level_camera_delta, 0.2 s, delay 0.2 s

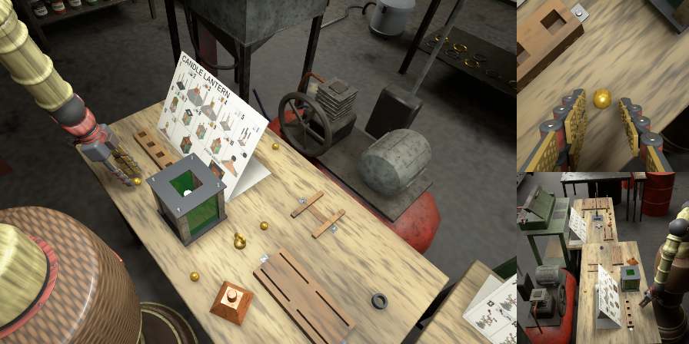R -353 813 600, 31 95 0, 1 -1 -100, 38. Camera 863, 5 79 61, 100 -6 0

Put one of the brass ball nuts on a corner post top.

R507519501500500500500
